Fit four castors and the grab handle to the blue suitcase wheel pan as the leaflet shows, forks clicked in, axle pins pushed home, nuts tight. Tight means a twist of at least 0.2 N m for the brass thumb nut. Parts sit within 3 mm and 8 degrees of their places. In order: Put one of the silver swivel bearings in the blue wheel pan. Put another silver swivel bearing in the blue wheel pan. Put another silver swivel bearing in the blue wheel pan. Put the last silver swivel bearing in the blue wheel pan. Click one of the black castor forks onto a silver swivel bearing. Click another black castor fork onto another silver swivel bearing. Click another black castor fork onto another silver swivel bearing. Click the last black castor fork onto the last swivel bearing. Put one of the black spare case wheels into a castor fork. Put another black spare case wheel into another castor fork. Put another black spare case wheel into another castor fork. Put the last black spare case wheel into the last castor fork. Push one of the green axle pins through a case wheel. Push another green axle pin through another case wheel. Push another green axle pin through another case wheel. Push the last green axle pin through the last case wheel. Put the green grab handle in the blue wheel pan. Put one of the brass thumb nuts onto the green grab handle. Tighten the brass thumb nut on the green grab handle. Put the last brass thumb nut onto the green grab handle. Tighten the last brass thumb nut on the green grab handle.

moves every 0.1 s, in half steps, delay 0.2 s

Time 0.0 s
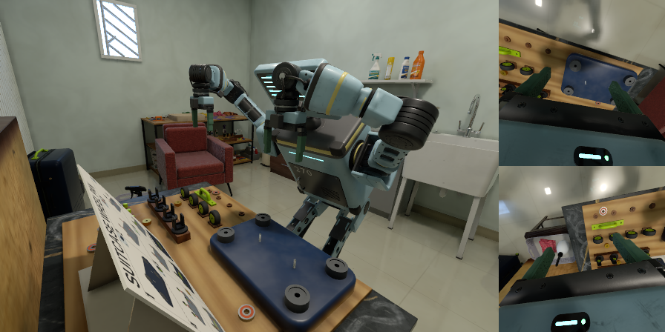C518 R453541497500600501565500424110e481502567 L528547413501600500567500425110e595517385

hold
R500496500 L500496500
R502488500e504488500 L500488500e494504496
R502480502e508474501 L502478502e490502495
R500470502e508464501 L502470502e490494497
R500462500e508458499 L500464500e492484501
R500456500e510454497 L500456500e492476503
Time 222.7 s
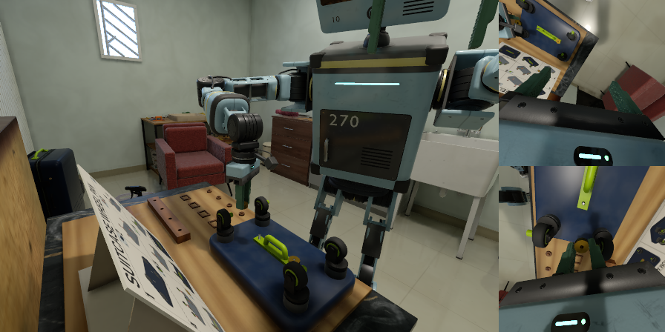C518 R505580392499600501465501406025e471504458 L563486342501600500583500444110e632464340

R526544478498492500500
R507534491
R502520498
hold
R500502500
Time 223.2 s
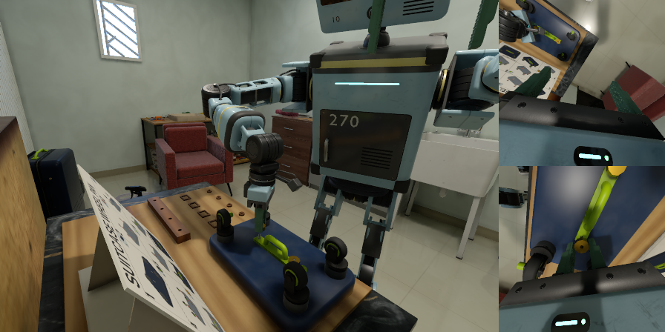C518 R512589385499600500473500404025e476510448 L563486342501600500583500444110e632464340

R498500500
hold
hold
hold
R500504500
R500510502
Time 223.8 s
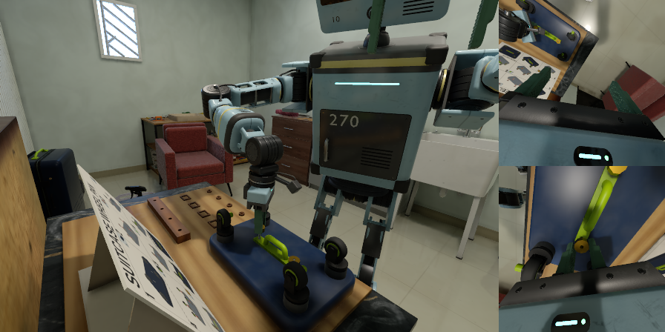C518 R512590385499600500473500404025e476510449 L563486342501600500583500444110e632464340

R500514502
R500512500
R500514500
R500514500
R500512500
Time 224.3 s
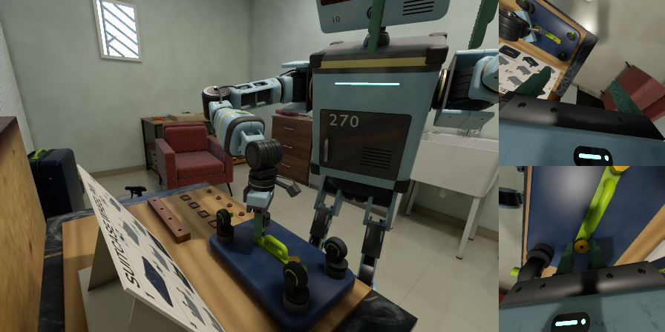C518 R512593385499600500473500404025e476512448 L563486342501600500583500444110e632464340

R500508500
hold
hold
hold
R500504500500540500500
R500504500500580500500
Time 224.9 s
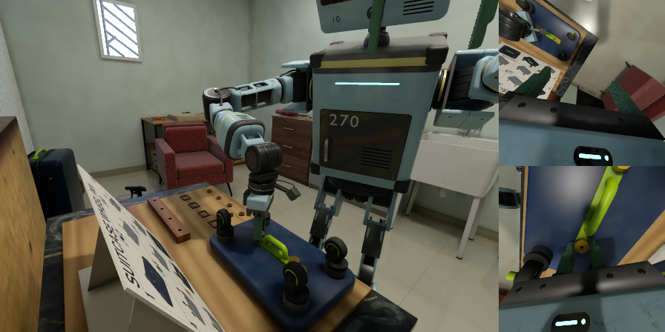C518 R512594385499600500473500404025e476513448 L563486342501600500583500444110e632464340

R500504500500596500500e500510502
R498504500500600500500
R498504500500600500500
R498502500500598500500
R498502500500598500500
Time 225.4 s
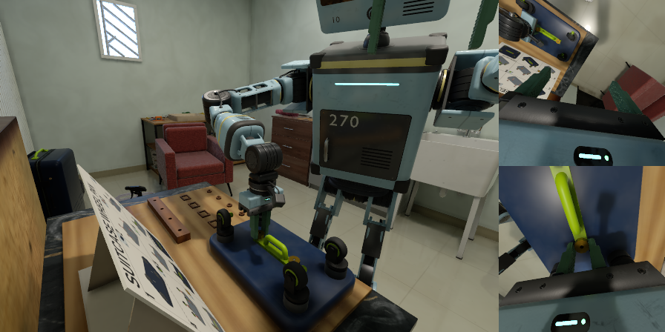C518 R512594385499600501410500456025e476516449 L563486342501600500583500444110e632464340

R498504500500584500510
R498502500500514500506e500496500
R498500500500434500500
R500498498500396500500
R500500500500390500500
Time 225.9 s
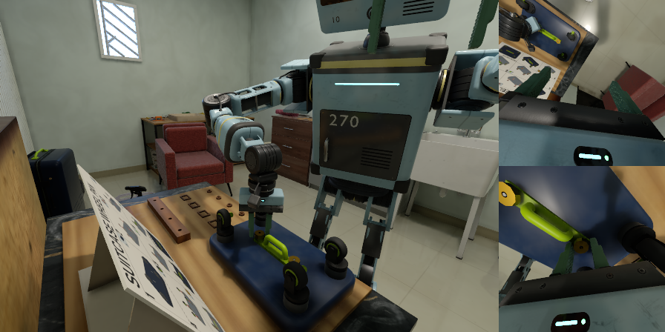C518 R512594385499600500401499483031e477516450 L563486342500600500583500444110e632464340

R500500500500388500500
R500500502500388500500
R500500500500390498500e499482492
R500498500502404498490
R500500500500480500500
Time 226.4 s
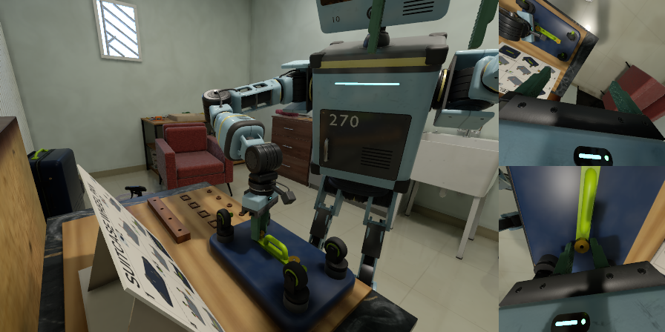C518 R512594385500600500473500404031e476513449 L563486342501600500583500444110e632464340

R500500500500564500500
R500500500500604500500
R500500500500612500500
R500500498500612500495
R500500498500612502500e502508502
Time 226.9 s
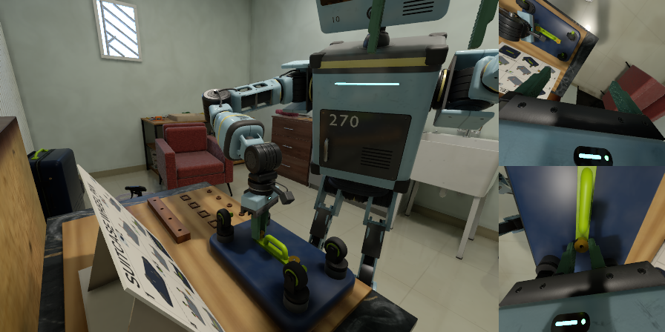C518 R512594385500600501427500432024e476515449 L563486342501600500583500444110e632464340

R498500498500612502500
R498500498500596500510
R498500498500518500507
R498500498500436500500
R500502500500396500500
